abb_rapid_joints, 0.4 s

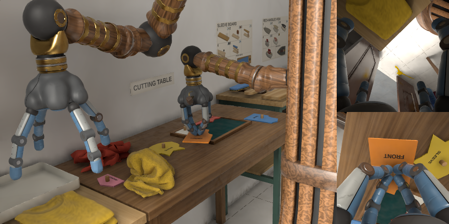R joints 47 -15 -51 113 -13 -105 18, 443 -142 83, -5 -1 -100, 95 -30 -4, 8, tips 0 -14 178, 14 -1 179, 1 14 178, -13 0 179. L joints -28 50 111 133 -47 -104 -17, 302 517 241, 0 0 -100, 0 -100 0, 195, tips 0 110 179, 110 0 179, 0 -110 179, -110 0 179. Torso joints 524. Base. Camera -352 898 514, 65 -72 -26, -75 -66 -6
T_ROB_R: MoveAbsJ [46.9,-15.0,-51.3,112.7,-12.6,-105.4,18.1], vmax, fine, tool0;
T_ROB_R: g_MoveTo 8.0;
T_ROB_R: Set_thumb [0.0,-13.8,177.8];
T_ROB_R: Set_index [14.1,-0.6,178.7];
T_ROB_R: Set_middle [0.6,13.8,178.0];
T_ROB_R: Set_ring [-13.2,-0.3,178.7];
T_ROB_L: MoveAbsJ [-28.2,50.1,111.0,133.2,-47.4,-103.8,-17.4], vmax, fine, tool0;
T_ROB_L: g_MoveTo 195.4;
T_ROB_L: Set_thumb [0.0,109.7,178.9];
T_ROB_L: Set_index [109.8,0.0,178.8];
T_ROB_L: Set_middle [0.0,-109.8,178.8];
T_ROB_L: Set_ring [-109.8,0.0,178.8];
Set_torso [524.2];
Set_base [0.0,0.0,0.0];

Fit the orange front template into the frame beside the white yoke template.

T_ROB_R: MoveAbsJ [44.3,-11.0,-47.3,112.2,-9.7,-106.8,1.2], vmax, fine, tool0;
T_ROB_R: g_MoveTo 0.0;
T_ROB_R: Set_thumb [0.0,-1.3,170.4];
T_ROB_R: Set_index [-6.9,0.4,166.1];
T_ROB_R: Set_middle [0.4,-5.1,166.1];
T_ROB_R: Set_ring [7.6,0.5,166.1];
Set_base [0.1,-0.1,0.0];
